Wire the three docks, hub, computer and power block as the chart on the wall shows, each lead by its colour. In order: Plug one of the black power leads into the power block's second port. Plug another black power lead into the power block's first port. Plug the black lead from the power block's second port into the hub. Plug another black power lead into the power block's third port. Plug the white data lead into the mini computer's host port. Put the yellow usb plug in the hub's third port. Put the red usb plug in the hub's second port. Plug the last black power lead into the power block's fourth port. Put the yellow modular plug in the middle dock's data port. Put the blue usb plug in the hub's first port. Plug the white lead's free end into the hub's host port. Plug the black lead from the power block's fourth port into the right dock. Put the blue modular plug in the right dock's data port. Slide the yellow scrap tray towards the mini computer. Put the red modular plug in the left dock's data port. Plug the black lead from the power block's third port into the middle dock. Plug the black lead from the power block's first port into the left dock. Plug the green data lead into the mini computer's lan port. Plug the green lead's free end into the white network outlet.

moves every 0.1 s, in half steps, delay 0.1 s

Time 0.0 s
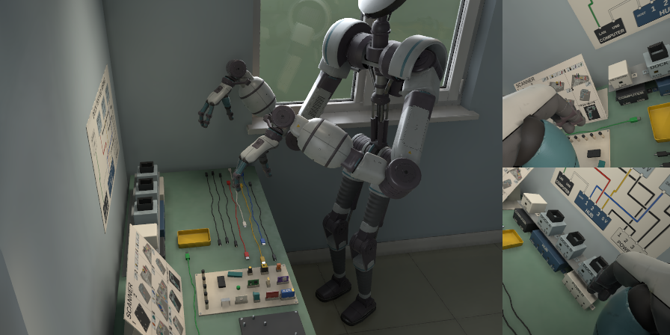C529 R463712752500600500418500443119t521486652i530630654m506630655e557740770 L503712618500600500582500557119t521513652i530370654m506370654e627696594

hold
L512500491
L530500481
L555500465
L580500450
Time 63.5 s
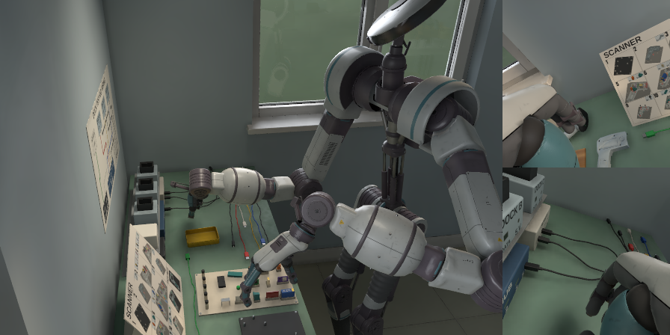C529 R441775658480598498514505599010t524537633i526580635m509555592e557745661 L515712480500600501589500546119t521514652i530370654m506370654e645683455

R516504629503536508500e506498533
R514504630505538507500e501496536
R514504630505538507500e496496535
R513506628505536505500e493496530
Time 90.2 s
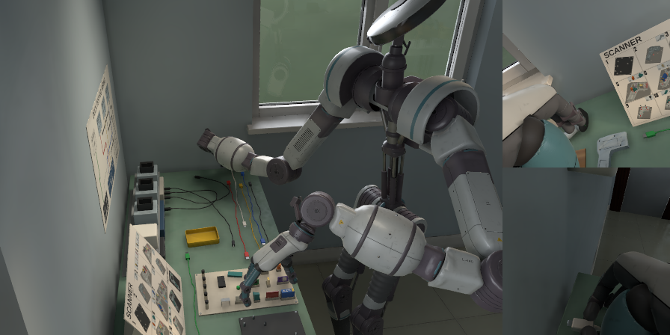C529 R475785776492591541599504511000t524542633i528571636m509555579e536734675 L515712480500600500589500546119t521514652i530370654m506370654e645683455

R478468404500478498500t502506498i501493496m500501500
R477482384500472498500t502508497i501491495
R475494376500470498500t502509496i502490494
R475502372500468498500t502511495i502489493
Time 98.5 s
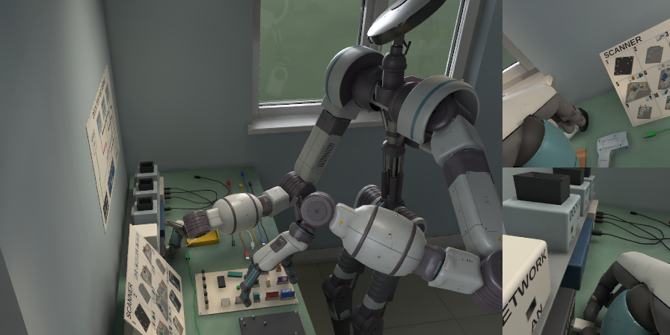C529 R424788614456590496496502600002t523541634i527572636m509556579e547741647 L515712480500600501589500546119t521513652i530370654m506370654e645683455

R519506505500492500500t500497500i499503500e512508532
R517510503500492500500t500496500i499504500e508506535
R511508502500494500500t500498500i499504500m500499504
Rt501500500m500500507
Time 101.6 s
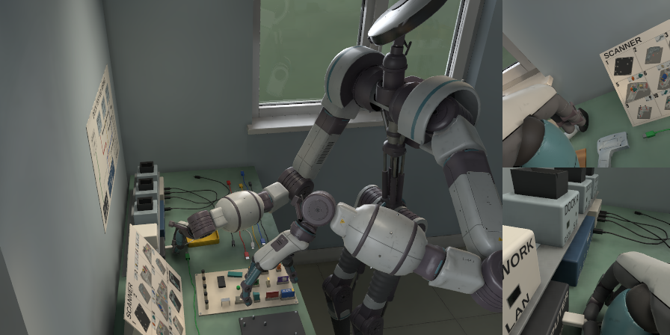C529 R426789614456590494491502600000t523549632i528568635m509554584e546741656 L515712480500600500589500546119t521514652i530370654m506370654e645683455

hold
R486500492t504515491m500501498
R495500497t503510494i502489493m500500502
R502500502500500500500t502499498i500500498m500500508
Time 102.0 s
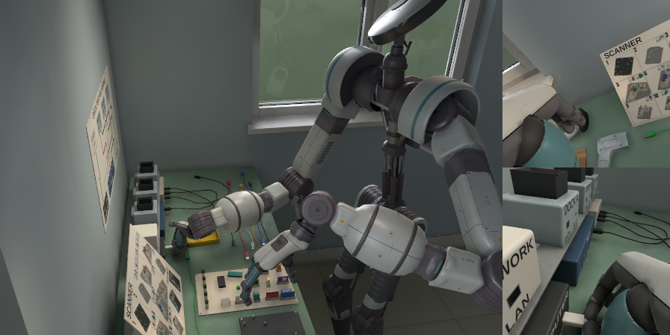C529 R426789614456590494491502600000t523549632i528568635m509554580e546741656 L515712480500600500589500546119t521514652i530370654m506370654e645683455

R504500501t501491501i498508500
R504498499502498498500t501491502i498509501m500500508
R502498500t501491501i498509501m500501506
R500502502t500496500i499503500
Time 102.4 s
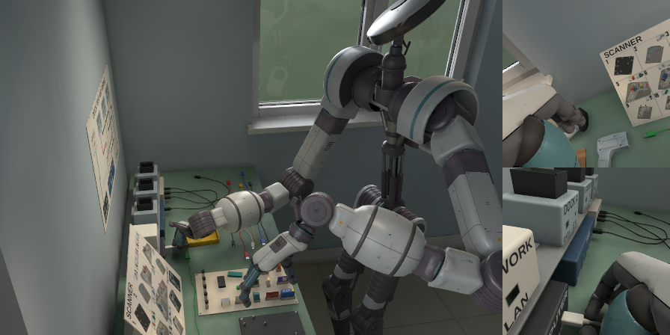C529 R427789614457590494490501600003t524541634i526576635m509554590e547741656 L515712480500600501589500546119t521513652i530370654m506370654e645683455

Rt500499500
Rt500501500i500499500
hold
R500498500
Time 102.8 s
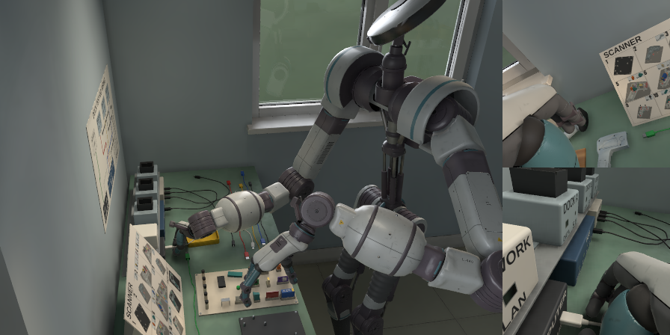C529 R427790615457590494490501599006t524539633i526577635m509555593e547741656 L515712480500600501589500546119t521514652i530370654m506370654e645683455

hold
hold
hold
R500498498
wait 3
Rt500498500i500502500
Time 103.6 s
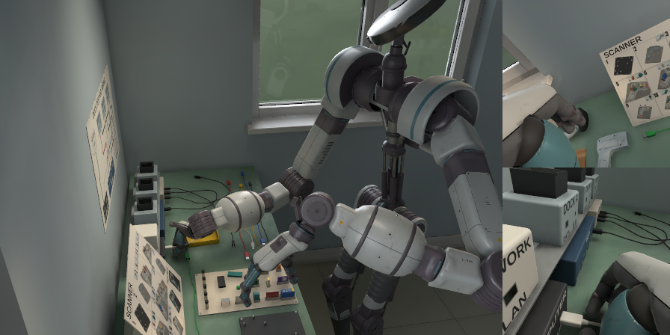C529 R427790614457590494490501599006t524539633i526577635m509555593e547741656 L515712480500600501589500546119t521513652i530370654m506370654e645683455

Rt500495500i499505500
hold
hold
Ri500501500
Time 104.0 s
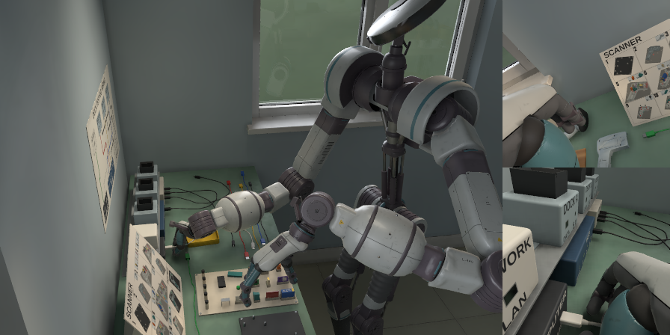C529 R427790614457590494490501599013t524535633i526582635m509555593e547741656 L515712480500600501589500546119t521514652i530370654m506370654e645683455

hold
R502496502
R521488504
R540476509498506500500
R559456522498516500500
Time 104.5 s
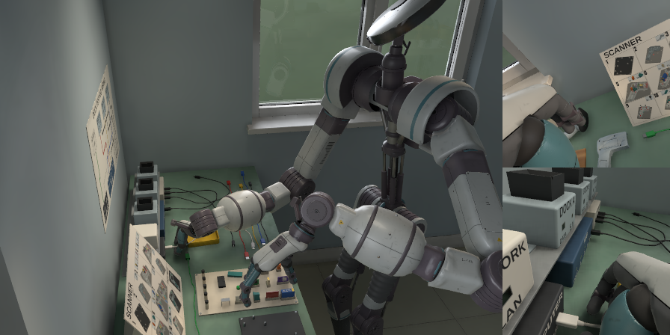C529 R430788615457590495490501600013t524535633i526582635m509555593e548741657 L514712480500600501589500546119t521514652i530370654m506370654e645683455

R564438537500528500500e532510508
R561450568500538498500e528508511
R554474594500546498500e529508513
R551494611502548498500e531510515
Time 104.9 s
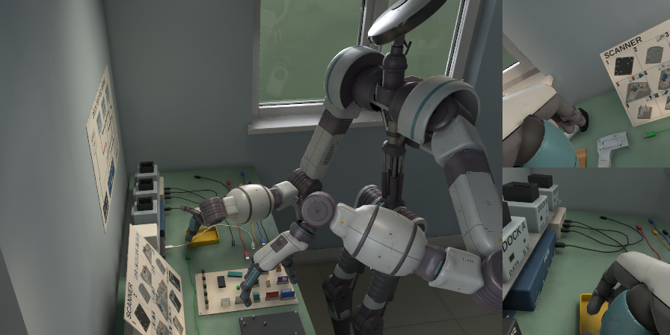C529 R442778625456590502511503599013t524535633i526582635m509555593e556744659 L515712480500600501589500546119t521514652i530370654m506370654e645683455

R547498613502548498500e529508515
R545500614502548498500e534510498
R545500614500548498500e544512465
R547504613500548498500e548512442
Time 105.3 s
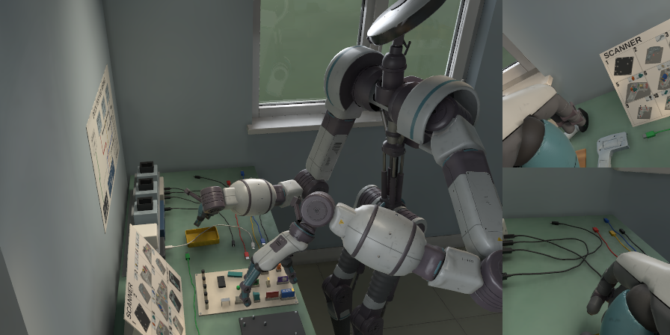C529 R452778649460590515542504591013t524535633i526582635m509555593e563746662 L515712480500600501589500546119t521514652i530370654m506370654e645683455

R545502614502548500500e539506436
R547502613504548499500e526502440
R546502616504546497500e510500445
R546504616502546498500e499498451
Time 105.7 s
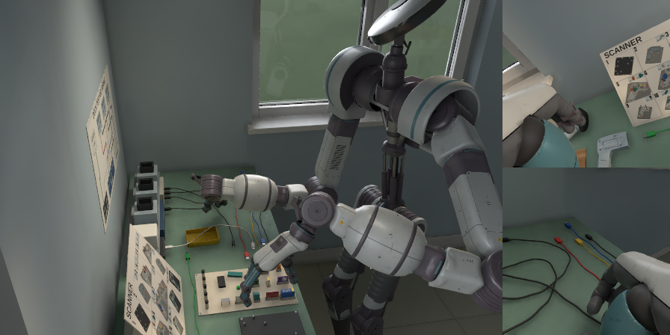C529 R462778672467591526569504572013t524535633i526582635m509555593e571748651 L515712480500600501589500546119t521514652i530370654m506370654e645683455

R545504614502548500500e487494460
R545500614502548500500e475490466
R545500614502548498500e465490474
R546502616502548498500e456488482
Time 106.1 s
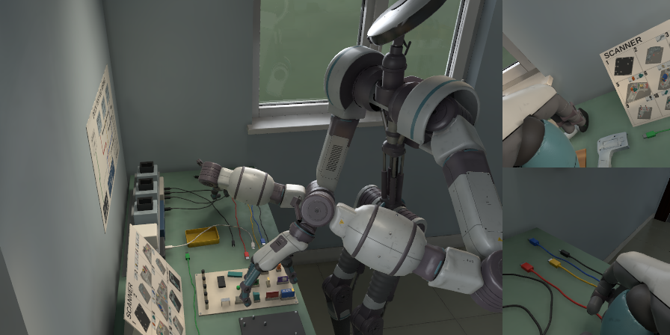C529 R472778696477591534588504547013t524535633i526582635m509555593e570747642 L515712480500600500589500546119t521514652i530370654m506370654e645683455

R546504616502548500500e450488493
R543506614502546500500e444486504
R543514610502544500500e441484513
R536526595502538500500e438480503
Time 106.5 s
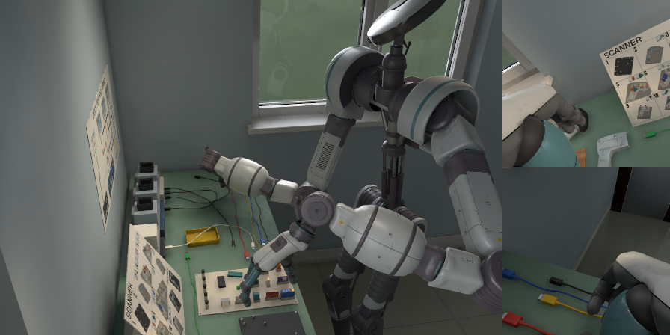C529 R482780719490591539599504516013t524535633i526582635m509555593e560744641 L515712480500600501589500546119t521514652i530370654m506370654e645683455

R528536574500532500500e437476489
R520544545500522498500e445478480
R513540526502514500500e460482481
R506524511502506500500e477488486
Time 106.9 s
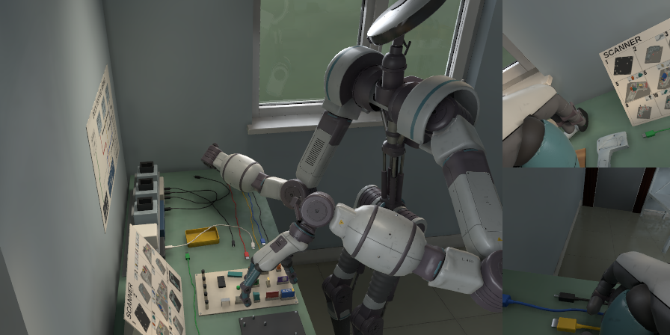C529 R487787733498592540600504496013t524535633i526582635m509555593e548740640 L515712480500600501589500546119t521514652i530370654m506370654e645683455

hold
hold
hold
R502504502t500502500i500498500
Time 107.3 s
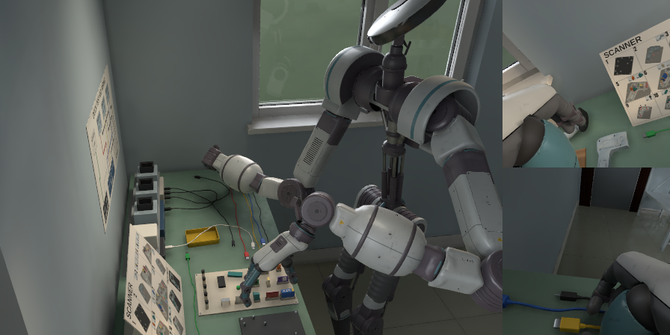C529 R488789734498591541600504495013t524535633i526582635m509555593e546739638 L515712480500600501589500546119t521514652i530370654m506370654e645683455

R507508503502500500500t500505500i501495500
R511514504e514508508
R513518504502502500500i501495500e519510513
R511520504e517508513
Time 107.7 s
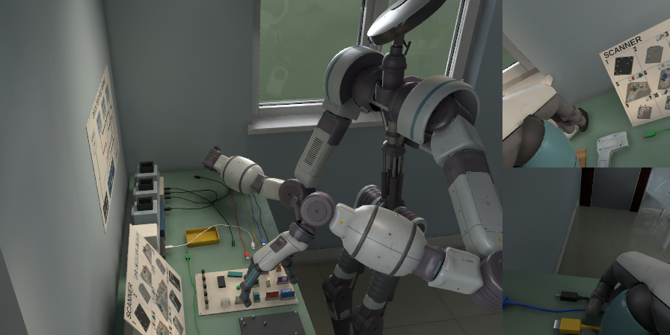C529 R489791734499591541600504495007t524539633i527578635m509555593e547739638 L515712480500600501589500546119t521513652i530370654m506370654e645683455

R504518501t500501500i500498500
R500516500t500502500
R500514500t500499499i500498499
R500506500t501504498i501494498m500500497
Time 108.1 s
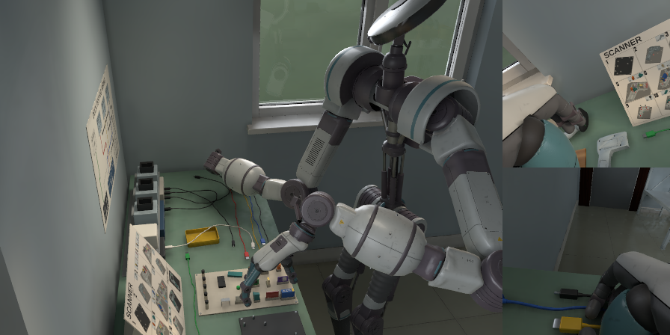C529 R490794735499591542600504494004t524541633i527575635m509555593e549740640 L515712480500600500589500546119t521514652i530370654m506370654e645683455

Rt500499500i499500500m499500500
Rt500503500i500498500m500500499
Rt499500501i499503501m500500502
Rt499498501i499506502
Rt500493501i499510501
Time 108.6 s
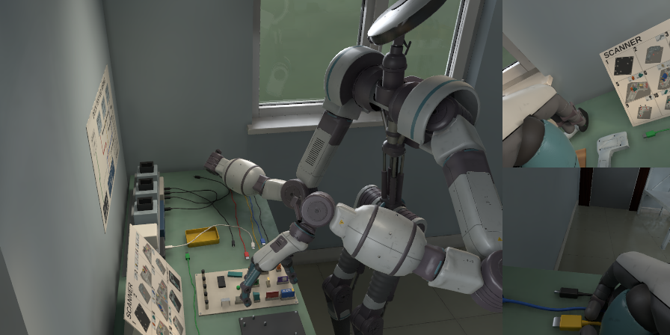C529 R490795735499591542600504494001t524542633i527573634m509555592e549740640 L515712480500600500589500546119t521514652i530370654m506370654e645683455

Rt499489502i498512501
Rt500490502i498511501
Rt500492500i499508501
Rt500495500i499505501
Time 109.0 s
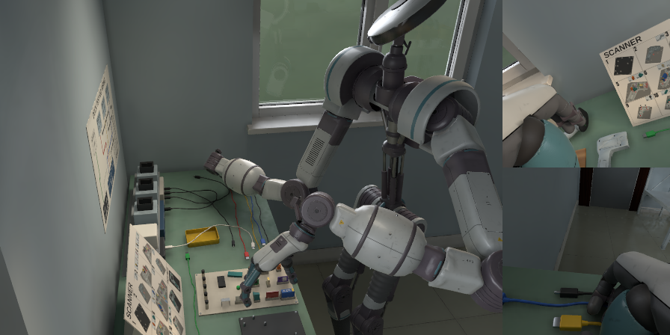C529 R490794735499591542600504494015t524534634i526583635m509555593e549740640 L515712480500600501589500546119t521514652i530370654m506370654e645683455

Rt500503499i500498500m500500499
Rt500512497i501491498m500500496
Rt501518494i502485494
Rt502517494i503484494m500500496
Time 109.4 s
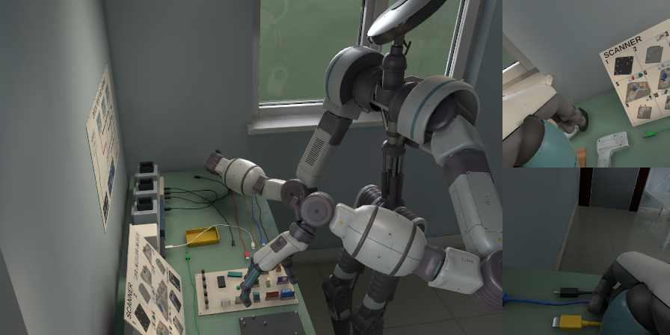C529 R491795735499591542600503494014t524535633i526583634m509555592e549741640 L515712480500600501589500546119t521513652i530370654m506370654e645683455

Rt501509497i501491497m500500496
Rt499488505i498511506m500500503
R500500500m500499505
Rt499487504i498513505
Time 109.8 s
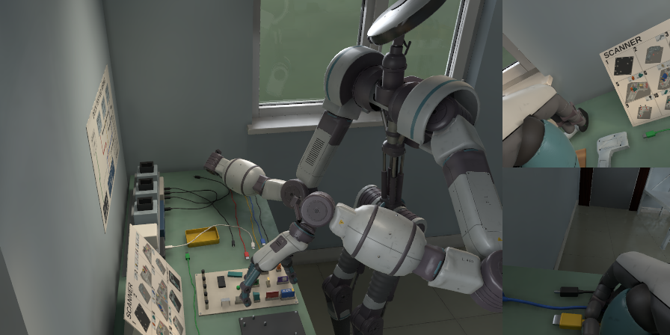C529 R490795735499591542600504494000t525547629i528571631m509555588e549741640 L515712480500600500589500546119t521514652i530370654m506370654e645683455

R500502502i499508502m500500502
R499504506i499506502e493498497
R498504513i499505502e487496494
R499504516i499504502e483492495
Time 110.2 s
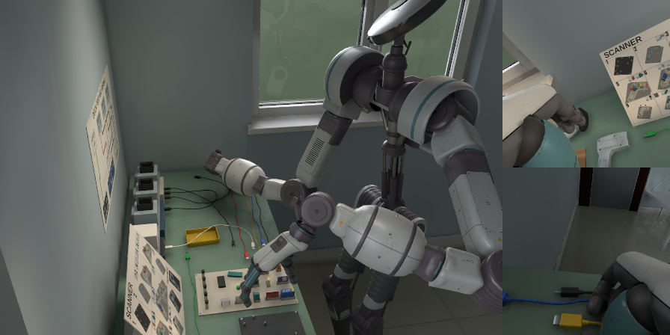C529 R490794735499591542600504494014t524534633i526583635m509554593e548740640 L515712480500600501589500546119t521514652i530370654m506370654e645683455

R497504519e481492497
R497504515e486494501
R498506513i499501501
hold
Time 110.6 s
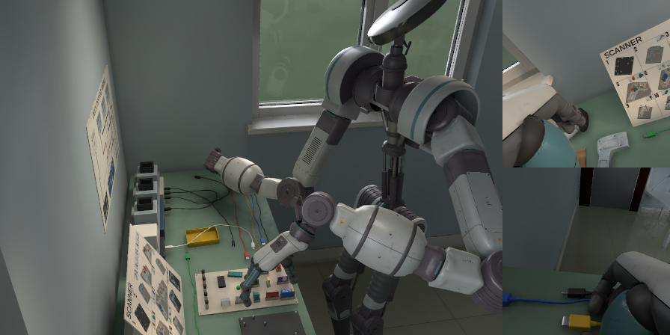C529 R490794738499591542600503494015t524534633i525585635m509554593e545739640 L515712480500600501589500546119t521513652i530370654m506370654e645683455

Ri499500502
hold
Ri500500502
Rt500501500i500499501
R498502502t500504500i501495500
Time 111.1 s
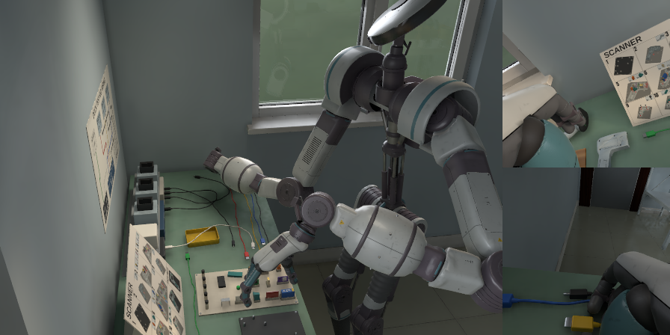C529 R490794738499591542600503494015t524534633i525584636m509554593e545739640 L515712480500600501589500546119t521514652i530370654m506370654e645683455

R498500500500500500500i501495500
Ri501494500
Ri500495500
Rt500501500i500495500
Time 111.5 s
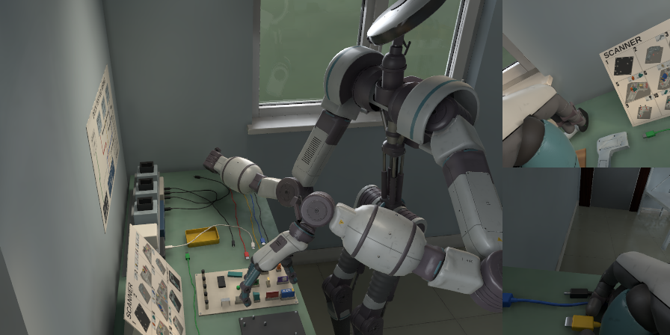C529 R490794738500591542600503494008t524538633i526578636m509554593e544739640 L515712480500600500589500546119t521514652i530370654m506370654e645683455

Rt500502500i501494500
Rt500503500i501494500
Rt500499500i500499499
Rt500507497i501493496m500500498
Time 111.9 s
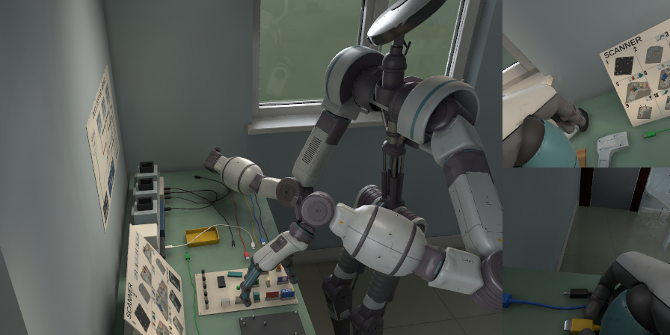C529 R490794738499591542600503494004t524539634i527573636m509554593e544739640 L515712480500600500589500546119t521513652i530370654m506370654e645683455

R500500500t501514494i502487493m500499496
R500496500t502519491i504482490
R500490500m500500496
R500482500m500500496
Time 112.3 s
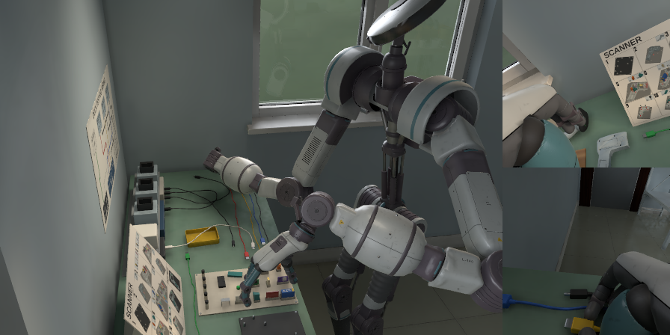C529 R490794738499591542600503494002t525540633i527572636m509553589e544739640 L515712480500600500589500546119t521514652i530370654m506370654e645683455

R500472500m500500496e487492484
R500468500m500500496e477484474
R498468500e478486478
R500480500m500500496
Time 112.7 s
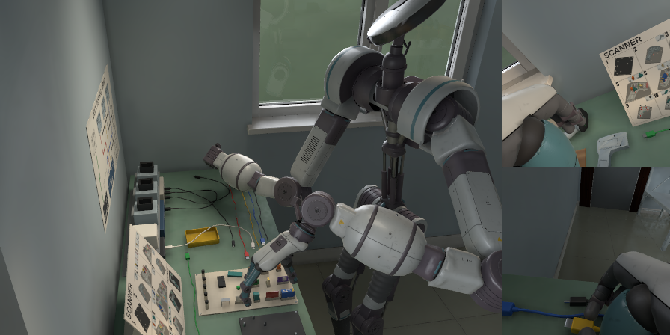C529 R490788738499591542600504494002t525540633i527572636m509554584e542737637 L515712480500600500589500546119t521514652i530370654m506370654e645683455

hold
Rm500501497
hold
R498498498
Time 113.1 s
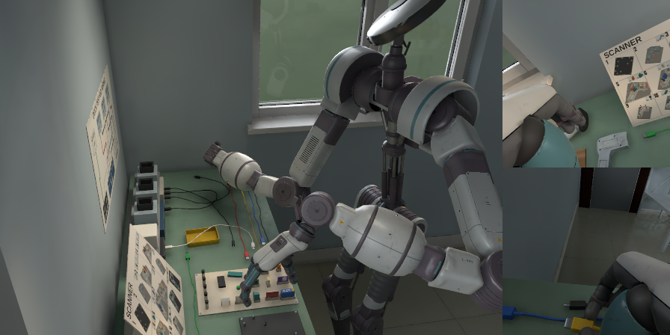C529 R490786738499591542600504494003t525540633i527572636m509554580e541736635 L515712480500600500589500546119t521514652i530370654m506370654e645683455

R490482490500494500500m500501499e513506504
R478466478500488500500e528514511
R462462458500476498500e551526523
R446470441499464496500e555528524
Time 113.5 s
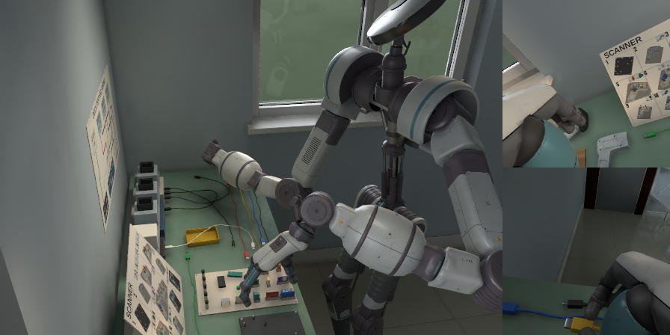C529 R486782735497591542600503500003t525540633i527572636m509556579e543738636 L515712480500600500589500546119t521514652i530370654m506370654e645683455

R438482430497456496500e558526528
R431490425498452498500e548518520
R431496423498450498500e539514513
R431500421497448496500e529510501
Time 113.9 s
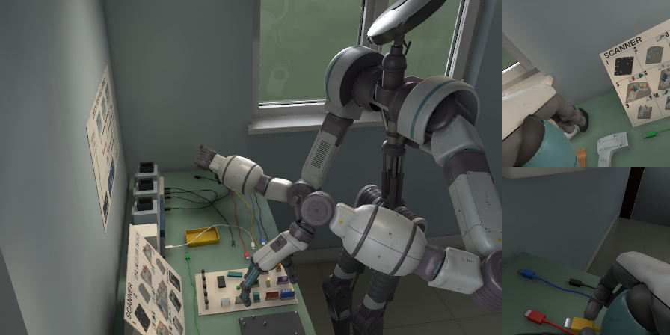C529 R473778721487591539595501530003t525540633i527572636m509556579e554743642 L515712480500600500589500546119t521514652i530370654m506370654e645683455

R431500423497448496500e524510508
R429498424498450498500e518506509
R429498426498450498500e513504506
R427498424498448498500e507502507
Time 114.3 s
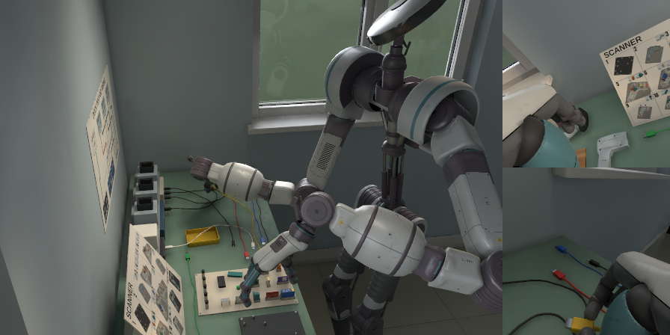C529 R459778705477592532579498561003t525540633i527572636m509556579e559744643 L515712480500600500589500546119t521514652i530370654m506370654e645683455

R429498424500448498500e506504519
R429498424500450498500e502502520
R427500424500450498500e496500513
R425500424498448498500
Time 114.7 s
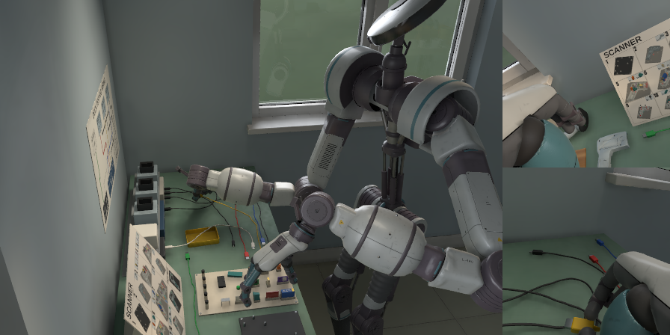C529 R444778689470593523553496584003t525540633i527572636m509556579e559745646 L515712480500600500589500546119t521514652i530370654m506370654e645683455

R426506428500448498500
R427514434500450500500e486498535
R434532451500456500500e482498568
R444544474500466500500e477496588
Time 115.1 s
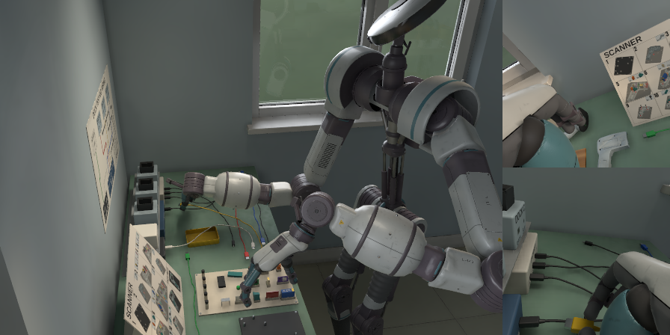C529 R429780674466593513521494598003t525540633i527572636m509556579e556744649 L515712480500600501589500546119t521513652i530370654m506370654e645683455

R460546491498476500500e480494581
R471536497496484501500e483492564
R484520499496490501500e491494540
hold
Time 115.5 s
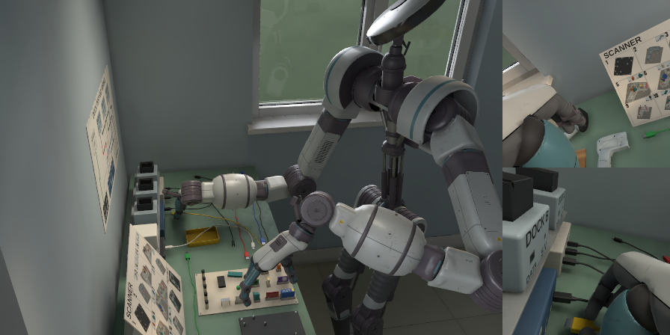C529 R421788672466594508506494600003t525540633i527572636m509556579e551743664 L514712480500600500589500546119t521514652i530370654m506370654e645683455

hold
hold
hold
R487498498499496504500
